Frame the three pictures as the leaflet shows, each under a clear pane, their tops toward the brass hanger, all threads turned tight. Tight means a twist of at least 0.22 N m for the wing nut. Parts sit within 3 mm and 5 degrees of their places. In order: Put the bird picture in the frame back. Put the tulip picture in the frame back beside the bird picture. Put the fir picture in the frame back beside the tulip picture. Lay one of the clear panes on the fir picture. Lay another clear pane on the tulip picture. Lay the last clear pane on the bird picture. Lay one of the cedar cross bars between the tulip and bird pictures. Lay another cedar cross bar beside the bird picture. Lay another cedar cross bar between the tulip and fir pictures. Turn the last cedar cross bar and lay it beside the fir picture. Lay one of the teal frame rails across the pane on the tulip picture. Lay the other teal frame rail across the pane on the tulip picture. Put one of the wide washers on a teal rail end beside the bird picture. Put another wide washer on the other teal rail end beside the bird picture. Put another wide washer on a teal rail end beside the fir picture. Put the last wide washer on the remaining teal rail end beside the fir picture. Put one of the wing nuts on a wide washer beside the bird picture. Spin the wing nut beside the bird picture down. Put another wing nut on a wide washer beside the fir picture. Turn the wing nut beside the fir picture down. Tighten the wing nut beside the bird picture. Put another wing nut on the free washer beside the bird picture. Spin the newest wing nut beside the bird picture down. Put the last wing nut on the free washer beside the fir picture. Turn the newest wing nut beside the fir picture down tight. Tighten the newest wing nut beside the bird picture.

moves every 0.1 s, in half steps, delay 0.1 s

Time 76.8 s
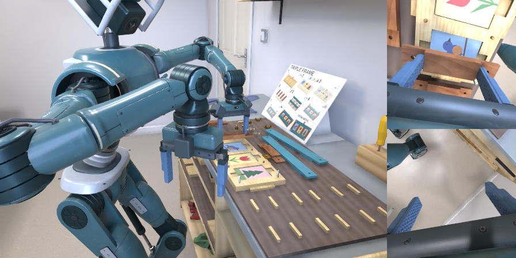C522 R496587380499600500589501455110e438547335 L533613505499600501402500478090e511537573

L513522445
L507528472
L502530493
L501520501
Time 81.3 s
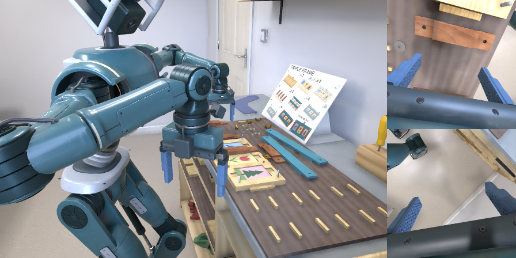C522 R496587380499600500589501455110e438547335 L522612554501600500402501479099e465549602

L480502598
L482502600e423530504
L482502597e435528499
L483510580e453522496
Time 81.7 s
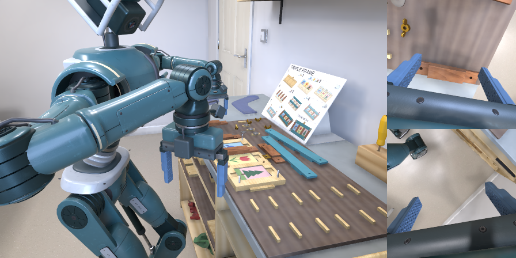C522 R496587380499600500589501455110e438547335 L517612576500600501402500479099e447555603

L488520559
L495528531
L498532510501498501500
L500520500
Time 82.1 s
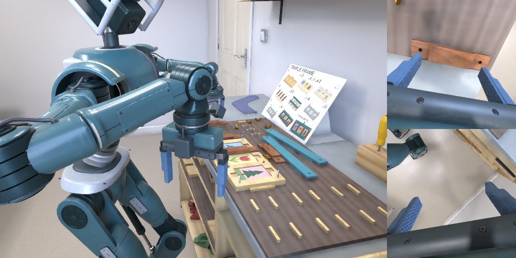C522 R496587380499600500589501455110e438547335 L515618584500600501402500478099e443556603

hold
hold
hold
L500510500
L500520500501500499500
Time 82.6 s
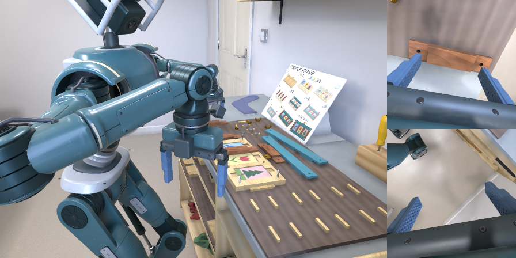C522 R496587380499600500589501455110e438547335 L516619584500600501402500478099e444556603

L501526501
L501526501
L499524501
L500516500
